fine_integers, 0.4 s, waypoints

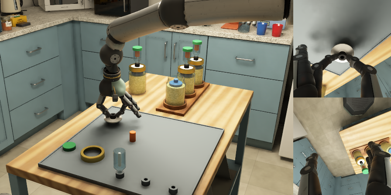R 492 -322 332, 0 0 -100, 0 100 0, 126, tips 0 -75 145, 23 74 147, 0 74 147, -23 74 147. L 697 325 51, 10 -9 -99, 66 75 0, 18, tips 0 19 145, 23 -91 138, 0 -16 146, -23 -92 138. Base. Camera -146 1094 615, 61 -68 -40, -74 -67 1
49204,-32196,33229,1,-31393,-12,12610,0,-7531,14509,2303,7363,14674,0,7363,14674,-2303,7363,14674,69709,32528,5146,10573,28241,-731,1777,0,1906,14473,2303,-9135,13830,0,-1640,14643,-2303,-9154,13778,0,0,0

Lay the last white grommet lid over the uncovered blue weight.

49166,-32168,33258,1,-31402,-10,12610,0,-7528,14510,2303,7360,14675,0,7360,14675,-2303,7360,14675,68744,28749,12737,10682,28211,-762,276,0,1362,14302,2303,-8749,14028,0,-868,14424,-2303,-8314,14255,-3,-3,-1
